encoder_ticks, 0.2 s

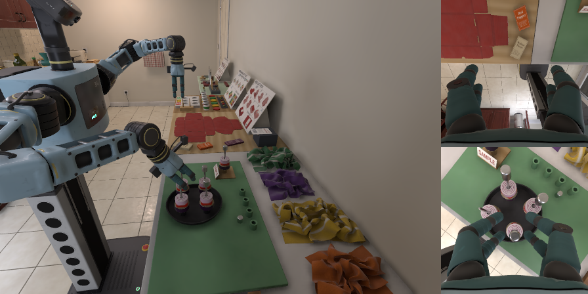R joints 80 86 -88 136 -104 56 -74, 422 -228 1023, 40 30 -87, 60 -80 0, 34, tips 19 -25 131, 19 25 131, -19 25 131, -19 -25 131. L joints 143 68 -124 114 113 -98 131, 402 304 1170, 0 0 -100, 0 -100 0, 112, tips 19 66 131, 19 -66 131, -19 -66 131, -19 66 131. Torso joints 762. Base. Camera 455 -787 1444, 13 87 -48, 99 -14 2
2963,3030,1043,3596,863,2682,1204,34,19,-25,131,19,25,131,-19,25,131,-19,-25,131,3676,2825,634,3341,3330,937,3541,112,19,66,131,19,-66,131,-19,-66,131,-19,66,131,762,0,0,2048

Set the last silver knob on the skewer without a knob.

2969,3031,1049,3597,873,2690,1203,35,19,-26,131,19,26,131,-19,25,131,-19,-25,131,3676,2825,634,3341,3330,937,3541,112,19,66,131,19,-66,131,-19,-66,131,-19,66,131,762,0,0,2048
